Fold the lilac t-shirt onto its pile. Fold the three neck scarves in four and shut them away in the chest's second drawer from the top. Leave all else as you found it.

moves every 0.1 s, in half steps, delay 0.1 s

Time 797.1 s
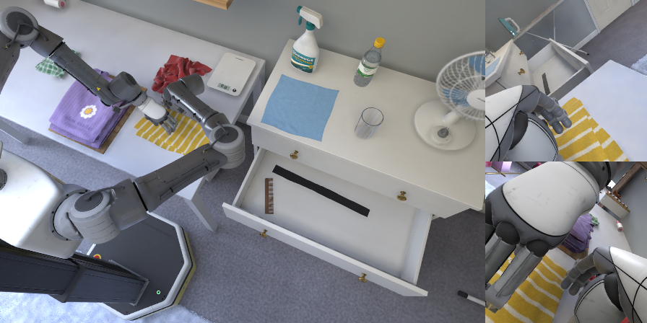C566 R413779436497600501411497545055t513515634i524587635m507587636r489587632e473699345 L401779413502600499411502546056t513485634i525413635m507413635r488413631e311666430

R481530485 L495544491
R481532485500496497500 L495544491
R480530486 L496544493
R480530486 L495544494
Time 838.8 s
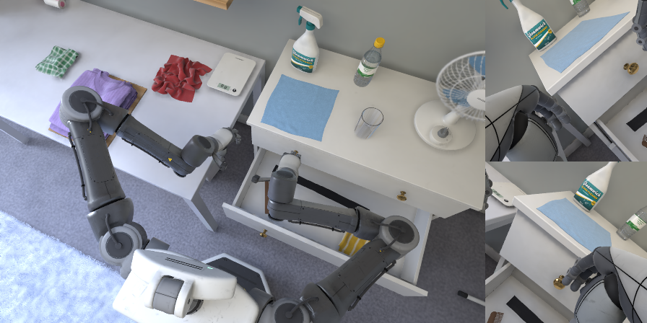C566 R519763359502600505534494594071t511507634i525595635m507595635r489596631e590723284 L469763381504600504447506415071t511492634i525405636m507405635r489405632e373674361

B504574499
B504573499
B504572499
B504571499
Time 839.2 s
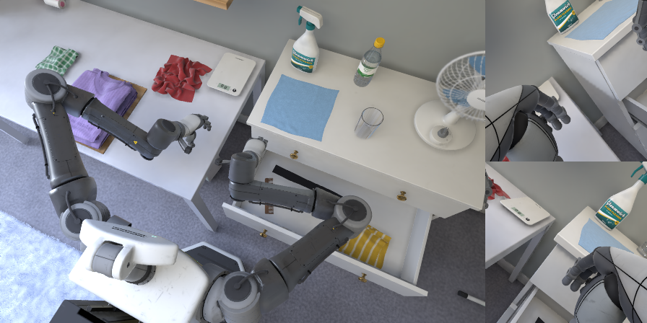C566 R490763373502600505534494594071t511507634i525595635m507595635r489596631e561723299 L440763396504600504447506415071t511493634i525405636m507405635r489405632e344674376

R496502496 B503569499
B503567499
B503565499
B503563499
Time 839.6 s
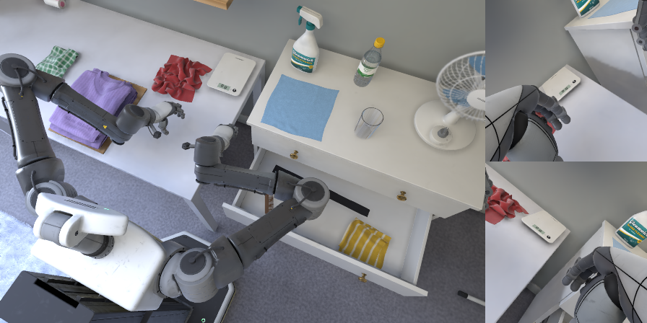C566 R464763387502600505535494594071t511507634i525595635m507595635r489596631e534723312 L414763410504600504447506416071t511493634i525405636m507405635r489405632e317674391

B503561499
B503557500
B503553500
B503549499
